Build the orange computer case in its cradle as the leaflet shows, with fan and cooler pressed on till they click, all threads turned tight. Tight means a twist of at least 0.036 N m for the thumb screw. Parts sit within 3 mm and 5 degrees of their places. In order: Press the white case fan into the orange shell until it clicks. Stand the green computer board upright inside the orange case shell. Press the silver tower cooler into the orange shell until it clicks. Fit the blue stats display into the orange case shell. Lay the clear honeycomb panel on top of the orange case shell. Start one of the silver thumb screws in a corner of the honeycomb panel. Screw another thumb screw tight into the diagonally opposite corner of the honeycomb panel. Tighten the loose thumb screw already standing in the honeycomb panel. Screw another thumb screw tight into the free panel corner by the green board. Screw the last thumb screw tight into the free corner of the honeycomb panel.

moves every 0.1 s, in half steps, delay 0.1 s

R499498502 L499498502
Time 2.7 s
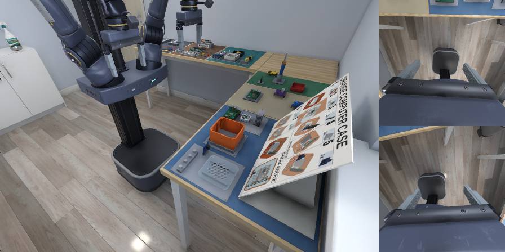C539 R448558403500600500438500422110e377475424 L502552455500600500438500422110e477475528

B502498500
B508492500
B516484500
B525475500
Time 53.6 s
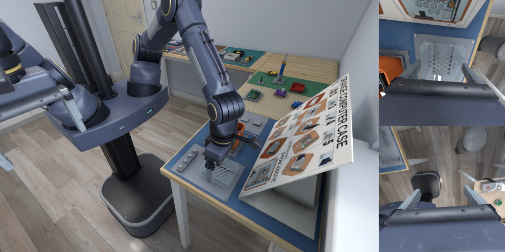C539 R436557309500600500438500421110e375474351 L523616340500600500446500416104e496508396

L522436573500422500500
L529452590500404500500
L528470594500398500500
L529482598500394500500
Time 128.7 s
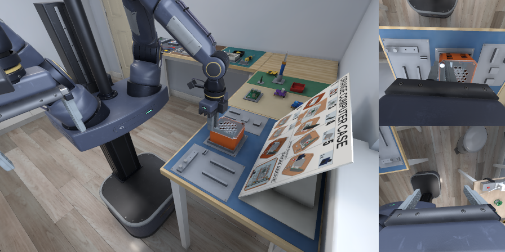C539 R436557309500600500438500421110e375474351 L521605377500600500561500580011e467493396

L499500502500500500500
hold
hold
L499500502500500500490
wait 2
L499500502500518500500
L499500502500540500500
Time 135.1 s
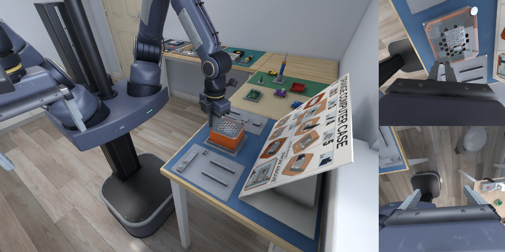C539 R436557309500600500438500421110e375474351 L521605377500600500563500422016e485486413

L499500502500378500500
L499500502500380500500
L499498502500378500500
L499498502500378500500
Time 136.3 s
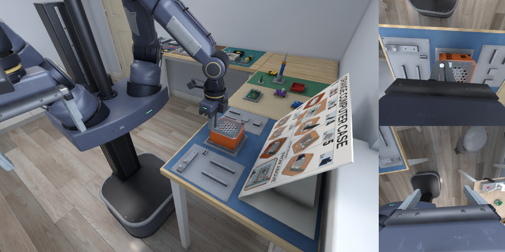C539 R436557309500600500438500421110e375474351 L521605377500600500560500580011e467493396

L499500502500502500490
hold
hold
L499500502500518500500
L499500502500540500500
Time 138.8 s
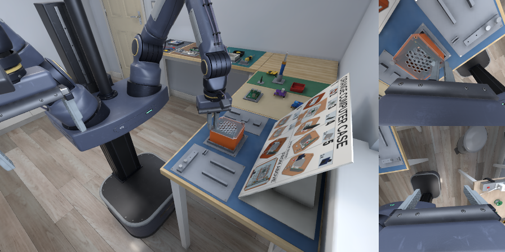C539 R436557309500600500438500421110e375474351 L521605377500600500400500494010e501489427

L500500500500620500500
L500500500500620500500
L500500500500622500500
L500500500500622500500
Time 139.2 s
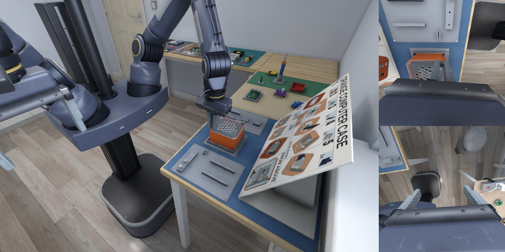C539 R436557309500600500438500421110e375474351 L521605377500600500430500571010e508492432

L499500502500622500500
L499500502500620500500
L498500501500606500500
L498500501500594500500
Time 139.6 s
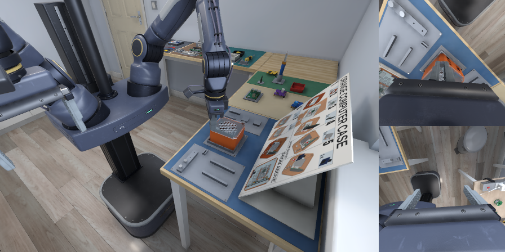C539 R436557309500600500438500421110e375474351 L521605377500600500506500600010e513495436

L498500501498570501500
L499500502498552501500
L499500502500538500500
L498500501500528500500
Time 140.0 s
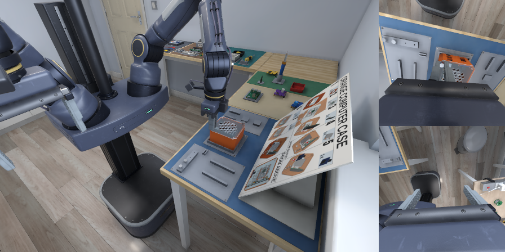C539 R436557309500600500438500421110e375474351 L521605377500600500550500587010e516498439

L498500501500520500500
L498500501500516500500
L500500500500514500500
L500500500500512500500
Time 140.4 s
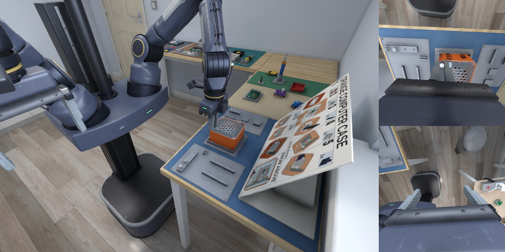C539 R436557309500600500438500421110e375474351 L521605377500600500561500579010e517499440

hold
hold
L499500502500502500510
L499500502500502500508
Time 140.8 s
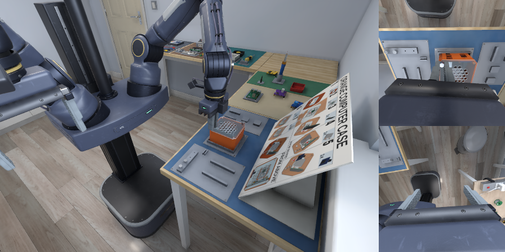C539 R436557309500600500438500421110e375474351 L521605377500600500564500577010e518499440

hold
hold
hold
hold
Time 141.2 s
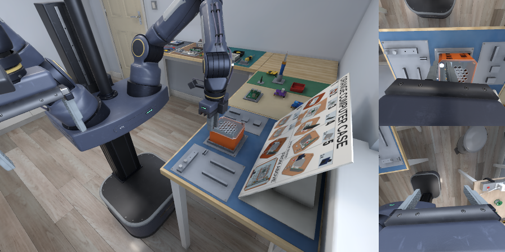C539 R436557309500600500438500421110e375474351 L521605377500600500565500576018e518499440

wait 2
L500484500
L498472499499496498500
L492472494499476498500
L486480488500452500500
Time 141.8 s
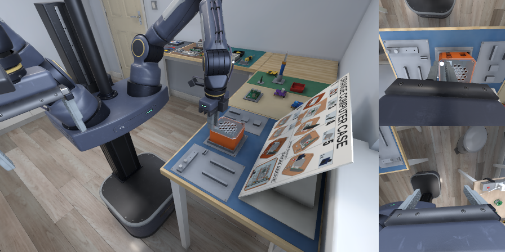C539 R436557309500600500438500421110e375474351 L521602377500600500564500577018e517498440

L480490481498428501500
L474496474498410501500
L471502471500400500500
L470504469500396500500
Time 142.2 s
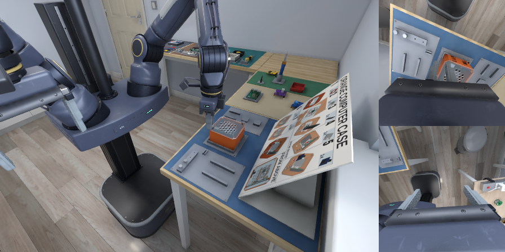C539 R436557309500600500438500421110e375474351 L517600373500600500522500597018e513495436

L470506469500392500500
L471506471500392500500
L471508471500392500500
L471508471500394500500
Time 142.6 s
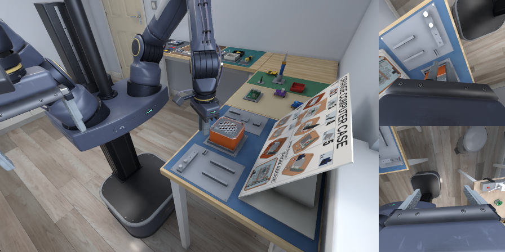C539 R436557309500600500438500421110e375474351 L511601366500600500450500586018e506493427

L471510471498394501500
L471510471498396501500
L471512471500394500500
L470512469500392500500
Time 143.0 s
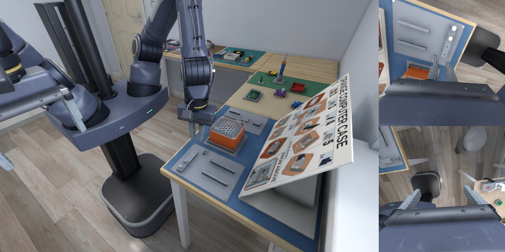C539 R436557309500600500438500421110e375474351 L505604360500600500404500529018e499491417

L470514469500392500500
L471514471498394501500
L474514474500404500500
L477514478500416500500
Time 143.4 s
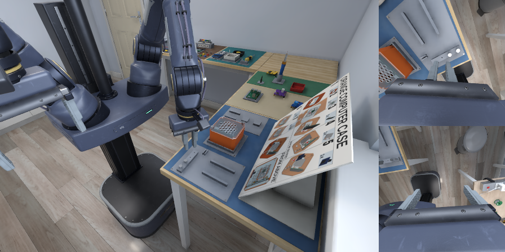C539 R436557309500600500438500421110e375474351 L499607354500600500410500455018e489492408

L483514484500436500500
L489512491498456501500
L494506495498478501500
hold
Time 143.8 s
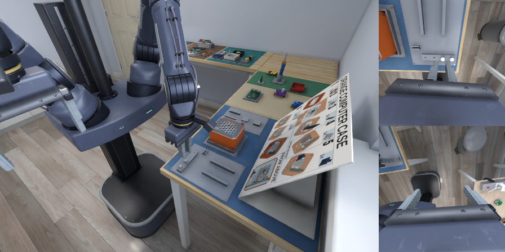C539 R436557309500600500438500421110e375474351 L496610350500600500441500419018e483493401

hold
hold
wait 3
L499508504
L499520504
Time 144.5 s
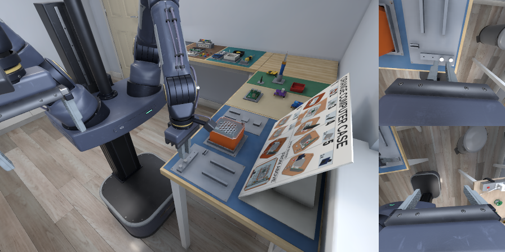C539 R436557309500600500438500421110e375474351 L496610349500600500443500418018e482494401

L501530502
L501530502
L501530502
L499526502
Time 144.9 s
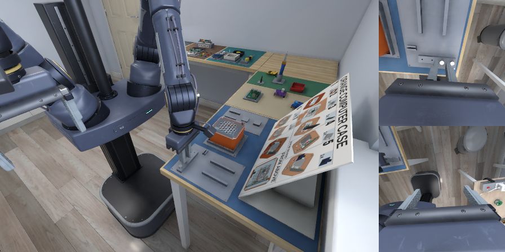C539 R436557309500600500438500421110e375474351 L496616349500600500443500418018e483496398

L499516502
hold
hold
L501498502500500500489
hold
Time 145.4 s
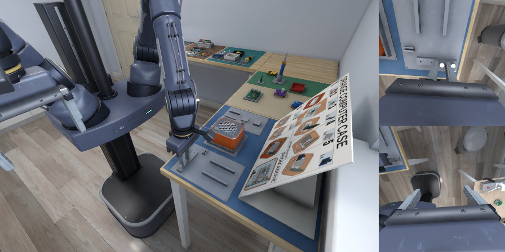C539 R436557309500600500438500421110e375474351 L496619349500600500443500418018e484499397

hold
hold
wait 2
L499488502
L501474504500496500500
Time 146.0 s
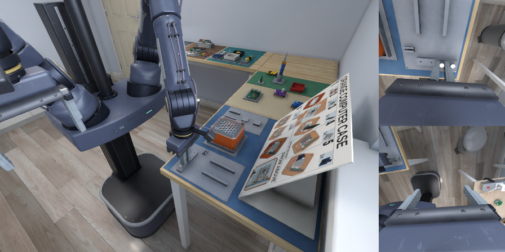C539 R436557309500600500438500421110e375474351 L496619349500600500443500418011e484499397

L512464507500472500500
L527460513500442500500
L541462517500414500500
L549464519500398500500
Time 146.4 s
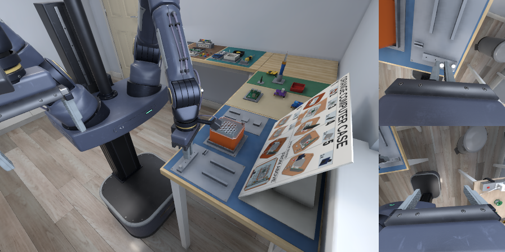C539 R436557309500600500438500421110e375474351 L499612351500600500467500405011e482495399

L554468521500388500500
L554470521500386500500
L554472521500386500500
L554474521500386500500
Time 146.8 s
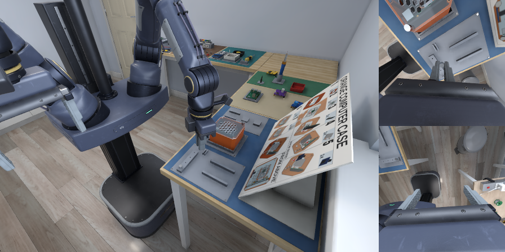C539 R436557309500600500438500421110e375474351 L510605355499600500545500411011e479492401

L554478521500386500500
L552480522499386498500
L554480521499384498500
L552482522500386500500
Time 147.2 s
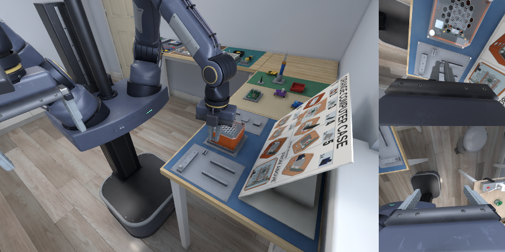C539 R436557309500600500438500421110e375474351 L521601359500600500596500471011e476492399

L555486523500386500500
L554490521500388500500
L550496521500396500500
L543504518500406500500
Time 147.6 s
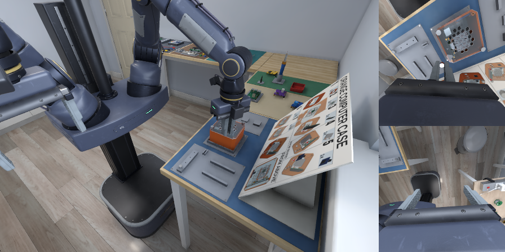C539 R436557309500600500438500421110e375474351 L533598363500600500587500549011e475496396

L532512516500430500500
L520518511500454500500e503528476
L510512505500478500500
hold
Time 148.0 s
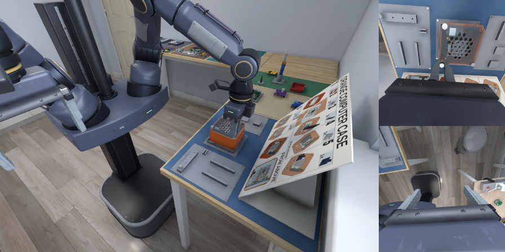C539 R436557309500600500438500421110e375474351 L539601365500600500557500582011e477501391

hold
hold
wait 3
L499504502
L499508502
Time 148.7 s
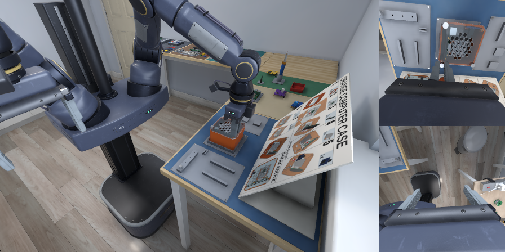C539 R436557309500600500438500421110e375474351 L539601365500600500557500582011e477502390

L499508502
L499506502
L499506502
L499506502
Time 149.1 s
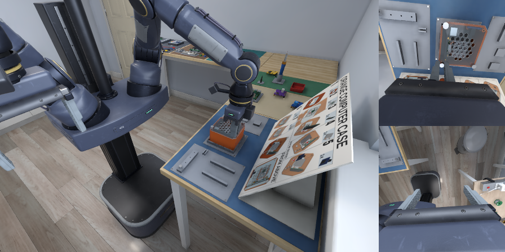C539 R436557309500600500438500421110e375474351 L539603365500600500557500582011e477503390

L498506501
L499506502
L501504502
hold
hold
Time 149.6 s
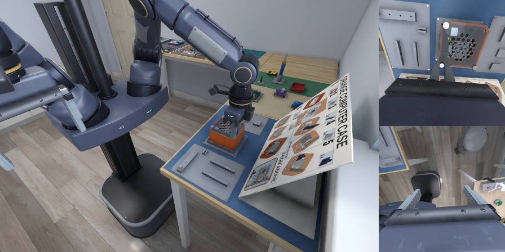C539 R436557309500600500438500421110e375474351 L538604365500600500557500582011e477503390

L501502502500518500500
L499502502500540500500
L499504502500576500500
L499504502500604500500
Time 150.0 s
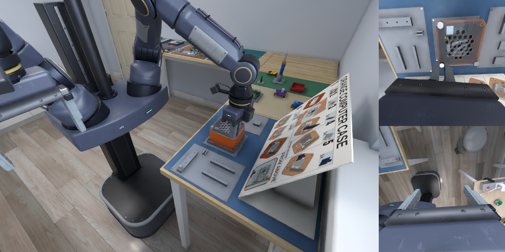C539 R436557309500600500438500421110e375474351 L538604365500600500571500570011e478503390

L499504502500620500500
L499504502498624501500
L499504502498624501500
L499504502500626500500
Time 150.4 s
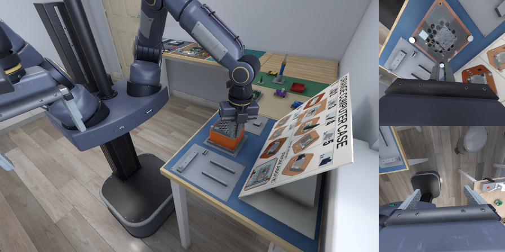C539 R436557309500600500438500421110e375474351 L538604365500600500600500494011e484499396

L499504502500624500500
L499504502500628500500
L499504502500628500500
L499504502500628500500
